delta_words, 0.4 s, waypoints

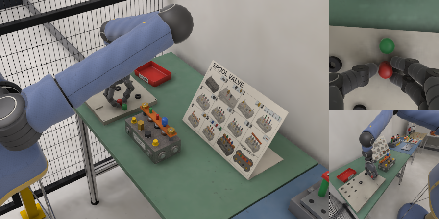R -204 1152 1487, 0 100 1, -83 0 -56, 21, tips 0 -23 176, 15 20 177, -15 20 177. Base. Camera 1174, 0 63 78, 100 0 0

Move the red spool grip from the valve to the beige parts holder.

R right 1 up 11 open 1t500500500i500501500m500502500 B500500500
